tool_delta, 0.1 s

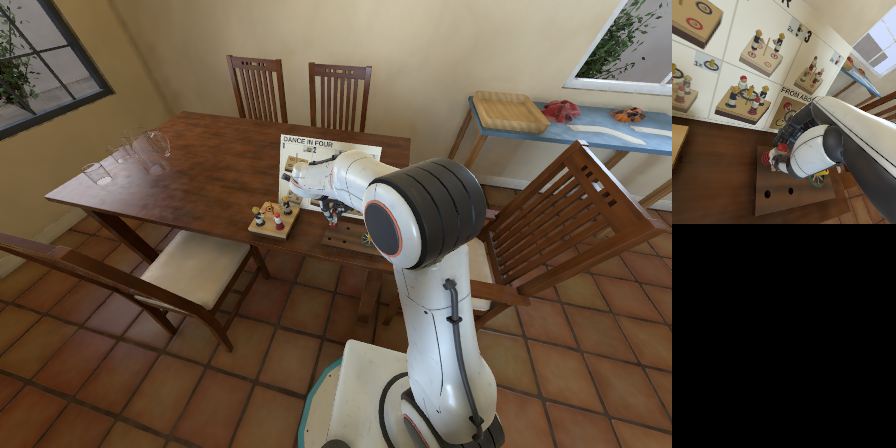R -8 638 603, 0 100 0, 64 0 77, 13, tips 21 49 178, 34 84 179, 9 83 179, -14 57 94, -30 56 84. Camera 1487, 0 76 65, 100 0 0

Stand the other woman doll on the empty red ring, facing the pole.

R500500496500500500496t500504498i500498499m499498498r500500499l500500499
